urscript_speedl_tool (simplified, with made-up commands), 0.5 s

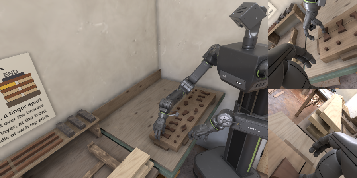R 84 756 750, -3 100 -3, -62 -4 -78, 46, tips 13 12 104, 20 71 105, 5 71 105, -8 33 56, -18 33 50. L 268 681 629, -5 100 2, 94 5 -33, 50, tips 13 -8 104, 20 -70 105, 6 -71 106, -8 -34 55, -18 -33 50. Base. Camera 837, -5 47 88, 99 11 0

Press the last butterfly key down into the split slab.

right: speedl(in_tool([0.000, 0.003, 0.000, 0.00, 0.00, 0.00]), a=5)
right: rq_move(152)
right: set_thumb([-0.001, -0.005, 0.001])
right: set_index([0.000, 0.000, 0.000])
right: set_middle([0.000, 0.000, 0.000])
right: set_ring([0.000, 0.000, 0.000])
right: set_little([0.000, 0.000, 0.000])
left: speedl(in_tool([0.000, 0.000, 0.000, 0.00, 0.00, 0.00]), a=5)
left: rq_move(98)
left: set_thumb([0.000, 0.000, 0.000])
left: set_index([0.000, 0.000, 0.000])
left: set_middle([0.000, 0.000, 0.000])
left: set_ring([0.000, 0.000, 0.000])
left: set_little([0.000, 0.000, 0.000])
set_base([0.000, 0.000, 0.000])
